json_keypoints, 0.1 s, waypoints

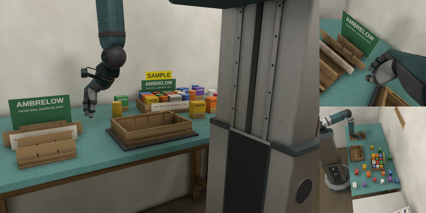R 248 -440 93, 19 2 -98, 10 -99 0, 12, tips 15 33 124, 21 60 125, 4 61 125. Base. Camera 415 382 322, -47 -85 -25, -87 49 0
{"arm": {"points": [225.0, -442.2, 210.7, 246.7, -423.6, 93.0, 250.0, -455.8, 93.0], "thumb": [15.4, 33.2, 124.2], "index": [20.8, 60.4, 125.1], "middle": [3.8, 60.6, 124.8]}, "base": [0.0, 0.0, 0.000]}

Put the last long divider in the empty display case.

{"arm": {"points": [226.9, -442.0, 209.8, 248.3, -423.8, 92.1, 251.5, -455.3, 92.0], "thumb": [15.4, 34.1, 124.0], "index": [21.7, 60.5, 125.1], "middle": [3.7, 60.7, 124.8]}, "base": [113.5, -3.3, -0.060]}
